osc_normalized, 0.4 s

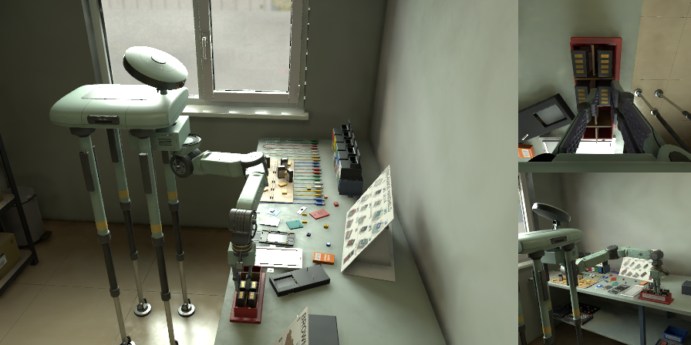R 517 -543 855, 0 0 -100, -100 2 0, 19. Base. Camera 639 -1603 1809, -6 89 -46, 100 6 0

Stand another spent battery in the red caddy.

[0.000, 0.000, -0.003, 0.000, 0.000, 0.000, 0.43, 0.000, 0.000, 0.000]
